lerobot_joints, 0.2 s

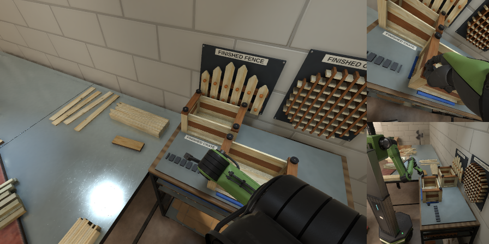R joints -19 30 134 -108 84, 309 -316 1048, -3 15 -99, 31 -94 -15, 0, tips 33 78 94, 34 105 123, 6 40 64, -10 38 58. Torso joints 931. Base. Head -35 47. Camera 118 -45 1686, 56 -39 -73, -58 -82 0
{"j1.pos": -18.7, "j2.pos": 29.9, "j3.pos": 133.6, "j4.pos": -107.6, "j5.pos": 84.0, "grip.pos": 0, "thumb_x.pos": 32.7, "thumb_y.pos": 78.3, "thumb_z.pos": 94.5, "index_x.pos": 34.4, "index_y.pos": 105.2, "index_z.pos": 122.7, "middle_x.pos": 5.6, "middle_y.pos": 39.8, "middle_z.pos": 64.2, "ring_x.pos": -9.7, "ring_y.pos": 37.9, "ring_z.pos": 58.5, "t1.pos": 931.0, "forward.pos": 0.0, "left.pos": 0.0, "turn_left.pos": 0.0, "pan.pos": -35.2, "tilt.pos": 46.9}

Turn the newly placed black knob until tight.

{"j1.pos": -20.0, "j2.pos": 30.9, "j3.pos": 134.3, "j4.pos": -109.7, "j5.pos": 88.8, "grip.pos": 0, "thumb_x.pos": 32.3, "thumb_y.pos": 78.5, "thumb_z.pos": 95.1, "index_x.pos": 31.4, "index_y.pos": 114.2, "index_z.pos": 119.7, "middle_x.pos": 5.6, "middle_y.pos": 39.9, "middle_z.pos": 64.1, "ring_x.pos": -9.4, "ring_y.pos": 37.8, "ring_z.pos": 58.9, "t1.pos": 931.0, "forward.pos": 0.0, "left.pos": 0.0, "turn_left.pos": 0.0, "pan.pos": -35.1, "tilt.pos": 46.9}
